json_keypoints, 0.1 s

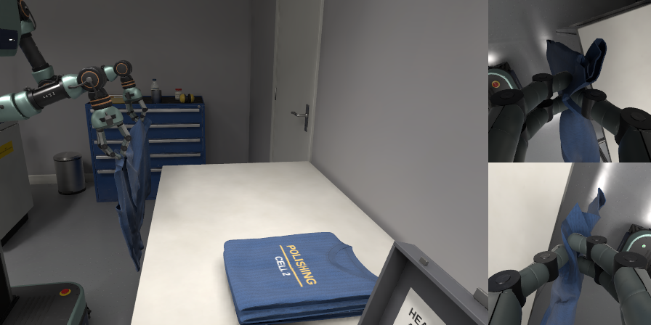R 526 -283 243, 23 0 -97, -91 -34 -22, 0, tips 0 -8 146, 12 6 148, -12 12 145. L 524 286 243, 23 0 -97, 91 -34 22, 0, tips 0 9 145, 12 -5 147, -12 -5 146. Base. Camera 735 -1388 559, 16 94 -31, 99 -16 2
{"right": {"points": [498.4, -282.7, 359.5, 535.2, -279.7, 244.9, 516.9, -286.5, 240.6], "thumb": [0.0, -8.2, 146.0], "index": [11.5, 6.1, 148.3], "middle": [-11.5, 11.5, 145.5]}, "left": {"points": [496.2, 286.2, 359.4, 533.3, 283.0, 244.9, 515.0, 289.9, 240.5], "thumb": [0.0, 8.5, 145.4], "index": [11.5, -5.2, 146.9], "middle": [-11.5, -4.8, 146.3]}, "base": [0.0, 0.0, 0.000]}

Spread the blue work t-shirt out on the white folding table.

{"right": {"points": [503.7, -281.8, 327.8, 533.9, -278.7, 211.3, 515.4, -285.5, 208.0], "thumb": [0.0, 20.6, 127.7], "index": [11.5, -21.1, 133.5], "middle": [-11.5, -7.1, 136.9]}, "left": {"points": [502.2, 286.1, 327.6, 532.6, 283.3, 211.2, 514.1, 290.0, 207.9], "thumb": [0.0, -19.8, 127.7], "index": [11.5, 18.1, 134.0], "middle": [-11.5, 16.6, 134.3]}}
